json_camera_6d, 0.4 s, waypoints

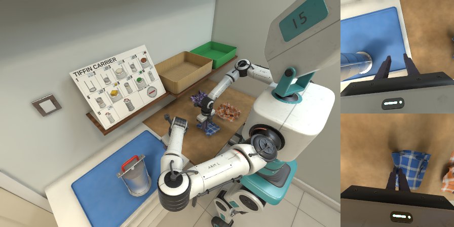R 253 113 1145, 10 70 71, 79 -49 37, 9. L -8 181 894, -18 51 84, 75 -48 45, 46. Base. Camera 900, -5 -73 -69
{"right": {"position": [0.253, 0.113, 1.145], "rotation": [-0.608, -0.523, 0.597, 0.788, -0.490, 0.373], "gripper": 0.009}, "left": {"position": [-0.008, 0.181, 0.894], "rotation": [-0.634, -0.713, 0.299, 0.753, -0.480, 0.451], "gripper": 0.046}, "base": [0.000, 0.000, 0.000]}

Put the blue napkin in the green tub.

{"right": {"position": [0.296, -0.023, 1.072], "rotation": [-0.444, -0.603, 0.663, 0.895, -0.339, 0.291], "gripper": 0.007}, "left": {"position": [-0.008, 0.181, 0.894], "rotation": [-0.634, -0.713, 0.299, 0.752, -0.480, 0.451], "gripper": 0.046}, "base": [0.000, 0.000, 0.000]}
